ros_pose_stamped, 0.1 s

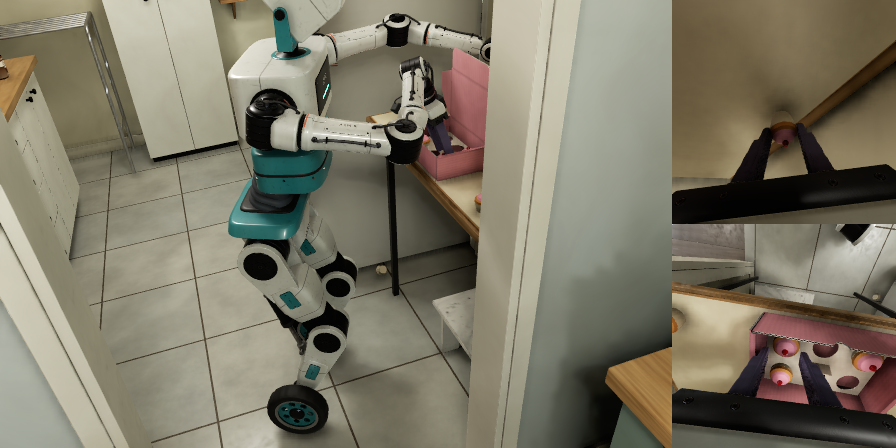R 458 85 934, 32 8 -94, -42 91 -7, 52. L 750 309 925, 57 -14 -81, 33 94 7, 44. Base. Camera 414 -1381 1679, -16 81 -56, 99 14 -9
right_pose: {position: {x: 0.4584, y: 0.0853, z: 0.9339}, orientation: {x: -0.217, y: 0.961, z: 0.003, w: 0.170}}
right_gripper: {position: 0.0521}
left_pose: {position: {x: 0.7498, y: 0.3089, z: 0.9254}, orientation: {x: 0.172, y: 0.935, z: -0.019, w: 0.310}}
left_gripper: {position: 0.0437}
base: {forward: 0.0000, left: 0.0000, turn_left: 0.000}

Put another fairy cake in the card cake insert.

right_pose: {position: {x: 0.4607, y: 0.0775, z: 0.9739}, orientation: {x: -0.217, y: 0.961, z: 0.003, w: 0.169}}
right_gripper: {position: 0.0551}
left_pose: {position: {x: 0.7208, y: 0.3257, z: 0.9644}, orientation: {x: 0.156, y: 0.938, z: -0.014, w: 0.310}}
left_gripper: {position: 0.0425}
base: {forward: -0.0001, left: 0.0000, turn_left: 0.000}
